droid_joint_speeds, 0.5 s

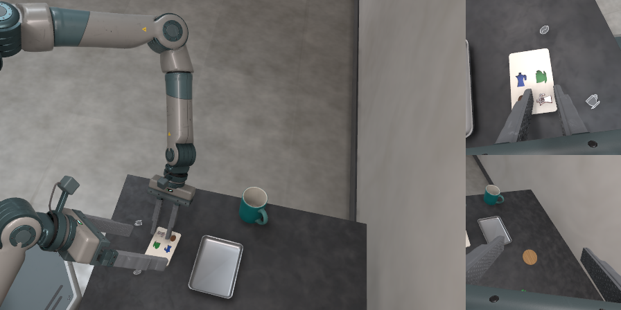R joints 64 37 -33 124 -117 89 -4, 647 -126 499, 62 50 -60, 78 -48 40, 128. L joints 81 43 -126 96 -74 25 -51, 555 182 25, 3 -50 -87, -100 -6 0, 35. Torso joints 835. Camera 889 -608 1445, -13 63 -77, 93 35 13

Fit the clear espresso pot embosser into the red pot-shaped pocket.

[0.00, 0.00, 0.00, 0.00, 0.00, 0.00, 0.00, 0.00, 0.16, 0.12, 0.01, 0.15, 0.01, 0.12, 0.04, 0.54, 0.000]
